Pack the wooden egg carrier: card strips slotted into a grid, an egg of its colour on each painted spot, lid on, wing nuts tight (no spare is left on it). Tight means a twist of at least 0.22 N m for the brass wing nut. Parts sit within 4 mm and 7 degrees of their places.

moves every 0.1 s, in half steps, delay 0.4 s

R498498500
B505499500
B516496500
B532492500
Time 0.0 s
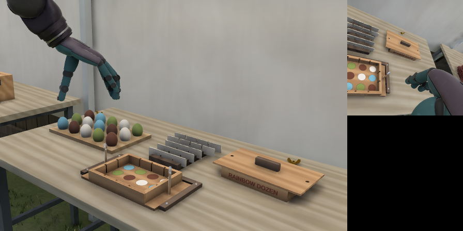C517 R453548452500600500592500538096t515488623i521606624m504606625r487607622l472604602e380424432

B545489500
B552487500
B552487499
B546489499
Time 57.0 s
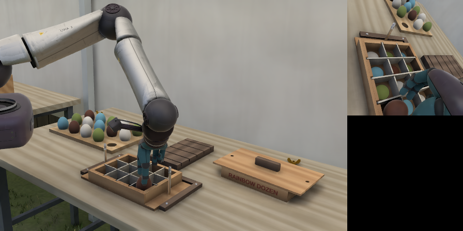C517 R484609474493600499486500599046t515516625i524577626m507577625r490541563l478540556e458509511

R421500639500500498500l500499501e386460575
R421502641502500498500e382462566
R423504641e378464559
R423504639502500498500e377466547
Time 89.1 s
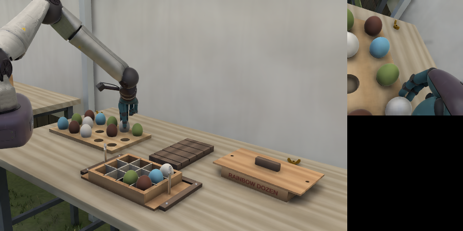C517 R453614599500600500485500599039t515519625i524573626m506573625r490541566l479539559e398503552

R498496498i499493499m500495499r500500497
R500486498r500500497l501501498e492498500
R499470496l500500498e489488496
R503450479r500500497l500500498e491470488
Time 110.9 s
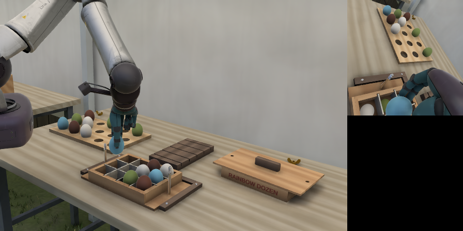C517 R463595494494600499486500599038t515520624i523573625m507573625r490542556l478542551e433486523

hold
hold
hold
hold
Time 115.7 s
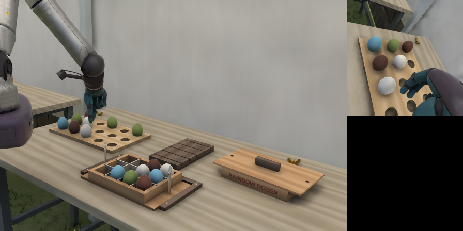C517 R426598568499600499486501599051t515514624i524579625m507580625r490540566l479539559e382477535

hold
hold
hold
R500516498
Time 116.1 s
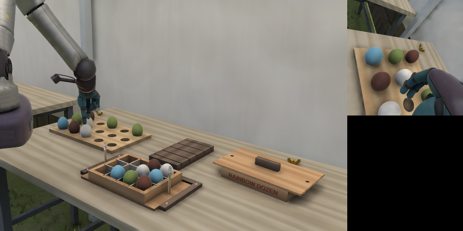C517 R418604580500600499486501599051t515514624i524579625m507580625r490540566l479539559e376482539

R499532496
R499544496
R502544498t500506500i500495500m500495500
R502530498
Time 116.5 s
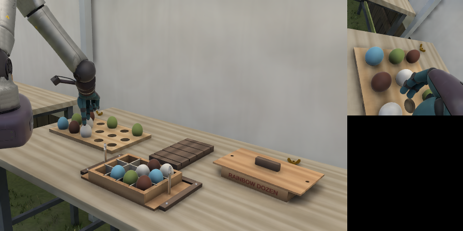C517 R418605581500600500486500599051t515514624i524579625m507580625r490540566l479539559e376483540

R502516498i500495500m500495500
Rt500499500i500495500m500495500
Rt500499500i500495500m500495500
R498500498i500495500m500495500
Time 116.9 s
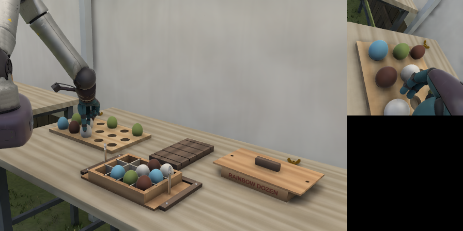C517 R418612581500600499486500599046t515516624i524577625m507578625r490540566l479539559e377488544

Rt500503500i500499500m499500500
Rt501508499i499499499m500499499r500500499l500500499
Rt501513498i499497499m500497499r500500497l501500497
Rt501512498i499495499m500495499
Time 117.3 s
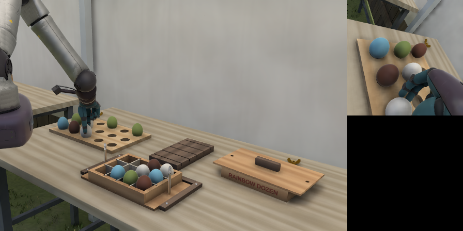C517 R418614581500600500486500599041t515517625i524572626m507572625r490540566l479539559e378490545

R500496498t501512498i500493499m500494498r500500497
R500488498r500500497l501500497
R500474498
R507452486i499494499r500500497
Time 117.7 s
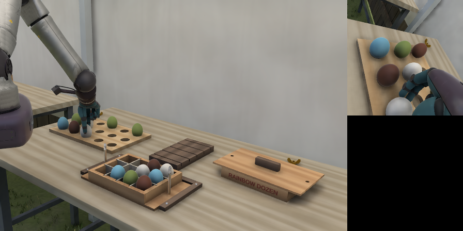C517 R418614581500600500486500599039t515519624i524572625m506573625r490540565l479539558e378490545

R517428465r500500497l500500498e502444456
R535418437e515436447
R552424406500500502500e532442450
R565442382499500504500r499501499l500501499e548456460
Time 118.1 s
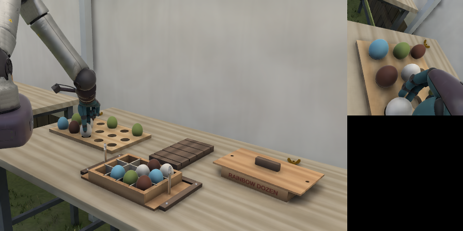C517 R418612581500600500486500599038t515519624i524571625m507572625r491540561l480539555e377488544

R571456369e561470470
R571466363e566478475
R568470359498500502500r500501499l500501499e571484478
R564472358e573490479
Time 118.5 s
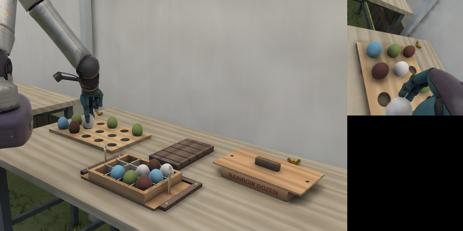C517 R425599570499600500486500599038t515519624i524571625m507572625r491540558l479539553e380478536

R560472357499500504500e577494478
R553472355r500502499l500501499e581498475
R551474353e584500475
R546482350498500502500e595510474
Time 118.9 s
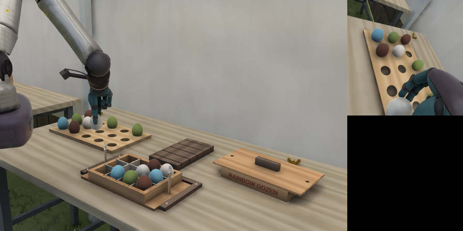C517 R437593547498600500486500599038t515519624i524571625m507572625r490541557l479541552e390474531

R544498350e609526475
R540524362499500504500e627546479
R534560381e638570485
R525578412499500504500e626580488
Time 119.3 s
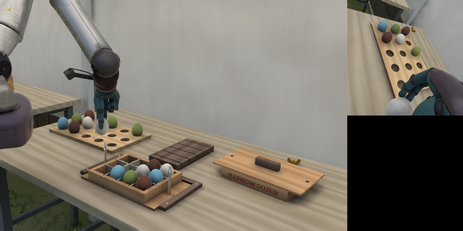C517 R445589526496600500486500599038t515519624i524571625m507572625r490542556l478542551e404473527

R513580448e597574494
R504560474
R500534490
hold
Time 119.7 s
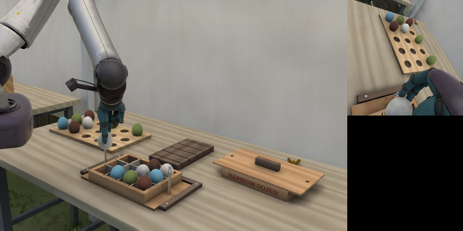C517 R453594501494600499486500599038t515519624i524571625m507572625r490543556l478542551e424479524

hold
hold
R498516498
R498532498
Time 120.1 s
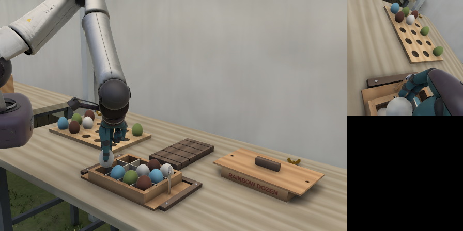C517 R454604496493600499486500599038t515519624i524571625m507572625r490543556l478542551e437489523

R498544498
R498542498
R498530498
R500518498t500509499i499495499m500496499
R500506498t500503500i500498500m500499500e501512506
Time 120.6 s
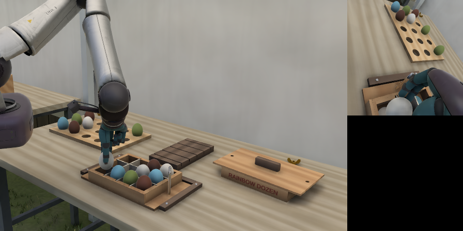C517 R454606496493600499486500599038t515519624i524571625m507572625r490543556l478542551e439491523

Rt500499500i500501500m500501500e497506507
Rt500497500i500503500m500503500
Rt500497500i500504500m500503500
hold
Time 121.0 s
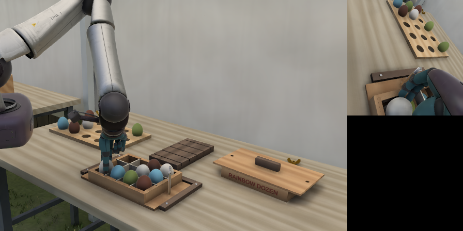C517 R454612496493600499486500599038t515519624i524571625m507572625r490543556l478542551e443495523

Rt500499500i500503500m500502500r500500503l500498504
Rt500501500r500499504l500499503
Rr500498507l501498506
R498484498m500501500r500499504
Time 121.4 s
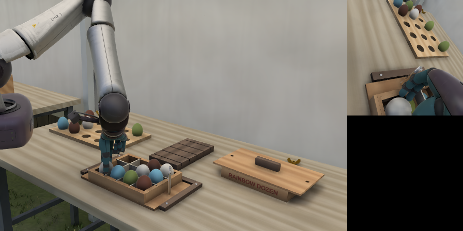C517 R454612496493600499486500599043t515516624i524574625m507575625r490543556l478542551e442496523

R498460498r499501503l500500503
R492428512r500500502l500500502e446440504
R484400537500498498500r500500502l500500502e404412510
R469396571e368400516
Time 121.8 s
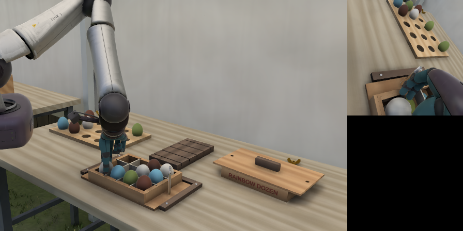C517 R454612496493600499486500599046t515516624i524577626m507577625r490542560l478540554e442496523

R454416605499500496500r500499501e348408516
R442450630t500497500i500503500m500503500r500499501e348430518
R436480644502500498500e362454517
R431498649502500498500r500500501e378472515
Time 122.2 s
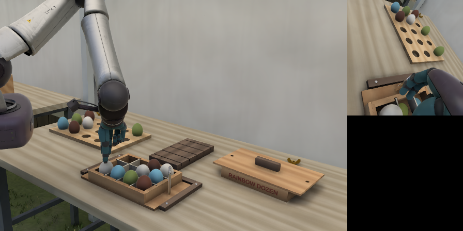C517 R453602498494600499485500599046t515516624i524577626m507577625r490541564l478539558e434487524

R429508648r500500501e391482515
R425512646502500498500e398490513
R422516645e406496509
R420516643503500497500e412502508
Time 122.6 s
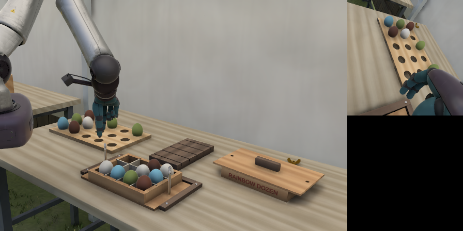C517 R445592518496600498485501599050t515515625i524579626m507579625r490540565l478539559e409474527

R418516642e418506509
R415516640503500495500e422510510
R413516639e429516512
R412520635e434522515
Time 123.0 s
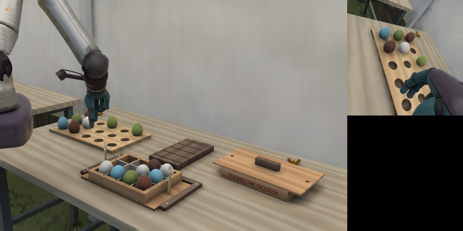C517 R433594544497600498485501599051t515514624i524580626m507580625r490540566l478539559e391472529

R413524631502500498500e439530522
R423532610
R443540581
R466540547
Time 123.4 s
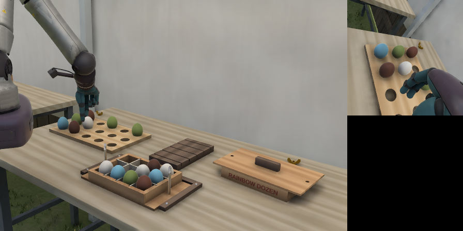C517 R419597568498600499485501599052t515514624i524580626m507580625r490540566l478539559e378473531

hold
hold
hold
hold
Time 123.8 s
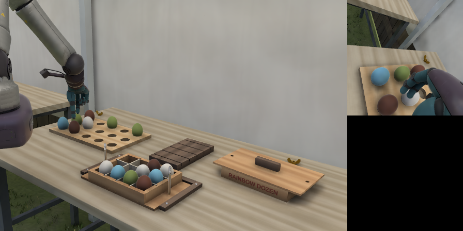C517 R406602588499600499485501599052t515514624i524580626m507580625r490540566l478539559e369479535

hold
hold
R502498498
hold
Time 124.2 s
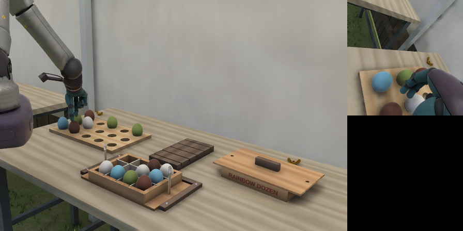C517 R404605591499600499485500599052t515514624i524580626m507580625r490540566l478539559e368482538

R502498498
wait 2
R500516498
R500532498500502498500
R500544498
R500544498t500505500i500495500m500495500
R501532496502500500500
R501518496t500505500i500495500m500495500
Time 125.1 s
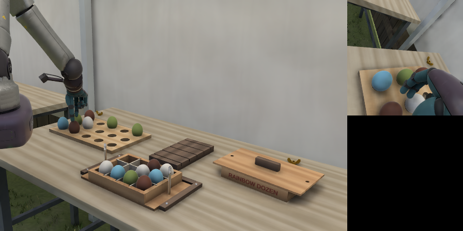C517 R404606591500600499485501599052t515514624i524580626m507580625r490540566l478539559e368482538

Rt500504500i500494500m500495500
Rt500504500i500494500m500495500
Rt500500499i500499500m499500500
Rt501505499i499498499m499499499r500500499
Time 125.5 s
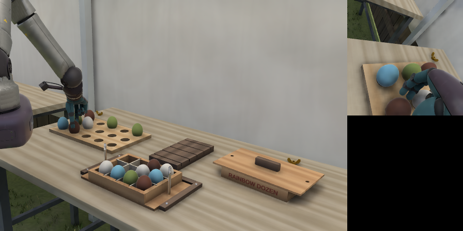C517 R404613591500600499486501599043t515517625i524576626m507576625r490540566l478539559e368488542

Rt501509499i499497499m500497499r500500497l501500498
Rt501512499i499494499m500495499
Rt501511498m500495499r500500497l501500497
R500496498t500511498i499493499m500494499r500500497
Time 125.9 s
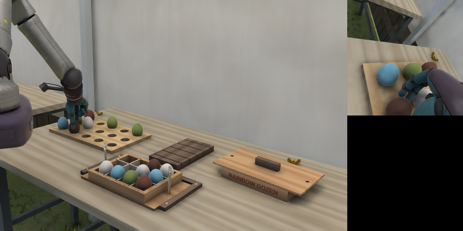C517 R404614591500600500485500599040t515518624i524573626m506574625r490540566l478539559e368489543

R500488498r500500497l500500498
R502474498r500500497l500500498
R511454483r500500497l500500498
R529436458500500502500
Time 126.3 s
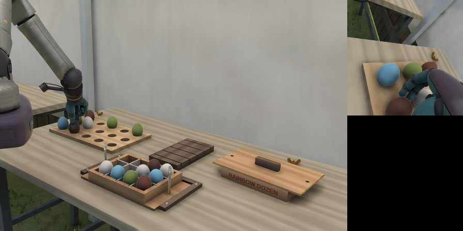C517 R404614590500600500485500599038t515521624i524573625m506574625r490540563l479539556e368489543

R551432427m500494498r500501497l500501498
R571444400498500502500e543452465
R584460382498500502500e552468478
R590472375r499501499l500501499e563480488
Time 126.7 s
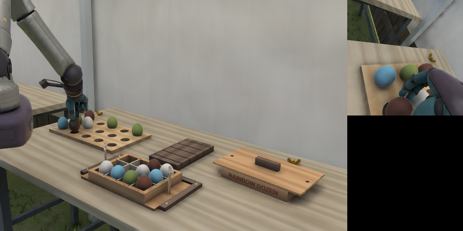C517 R405609589500600500485500599038t515520624i524573625m506573625r490540559l479540554e368486541

R592478372498500502500e572488494
R591480370499500504500e579494496
R591482370t501512498r500501499l500501499e585500497
R591484370e592506497
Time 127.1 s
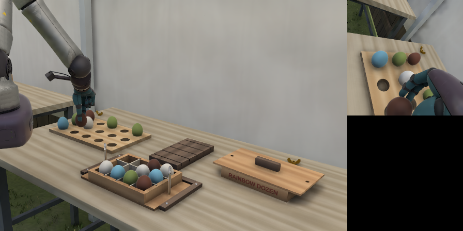C517 R417600573499600500486500599038t515520624i524572625m506573625r490541557l479541552e375477535

R591482370498500502500e595510495
R591482368e601516491
R591482368498500502500e606520486
R591482370e609522481
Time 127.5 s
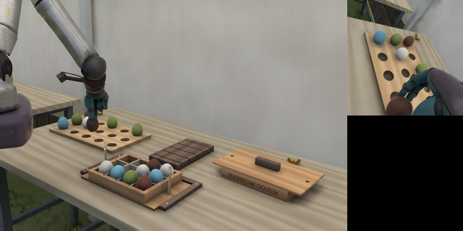C517 R431597554498600500486500599038t515520624i524572625m506573625r490542556l478542551e388476534

R591486370498500502500e614528476
R591490370e618536469
R588508373499500504500e623548466
R584530382e627564463
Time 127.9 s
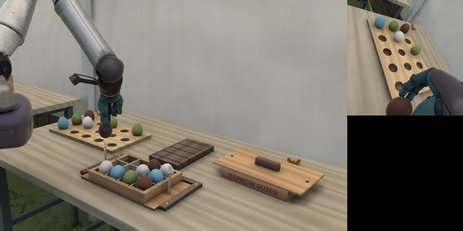C517 R447594533496600499486500599038t515520624i524572625m506573625r490542556l478542551e405477532

R566550405e611570466
R541560437500500502500e585564476
R519552467
hold
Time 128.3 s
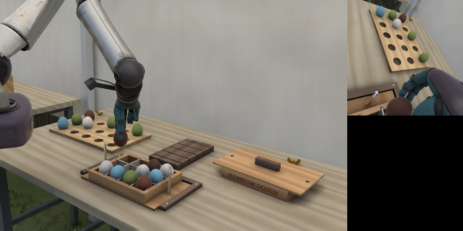C517 R464594509495600499485500599038t515520624i524572625m506573625r490542556l478542551e425483528

R501512496
hold
hold
hold
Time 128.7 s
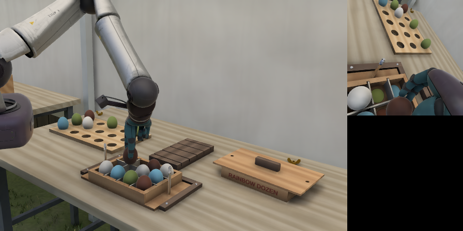C517 R471603498493600499485500599038t515520624i524572625m506573625r490542556l478542551e441494523

R498516498
R497534497
R497544497
R499544496
R498530498e513526505
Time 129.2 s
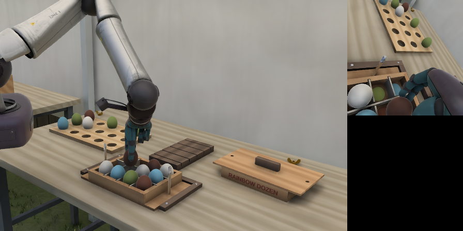C517 R472604498493600499485500599038t515520624i524572625m506573625r490542556l478542551e442495523

R498518498t500509498i500495499m500496499
R500506498t500503500i500498500m500499500
R500500498t500499500i500501500m500501500
Rt500497500i500503500m500503500
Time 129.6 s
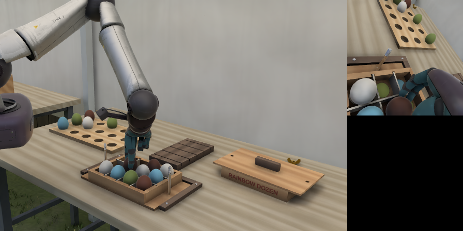C517 R471611498493600499485500599038t515520624i524573625m506573625r490542556l478542551e445499522

Rt500497500i500504500m500504500
Rt500497500
Rm500501500r500498503l500500502
Rt500499500r500498506l501498505
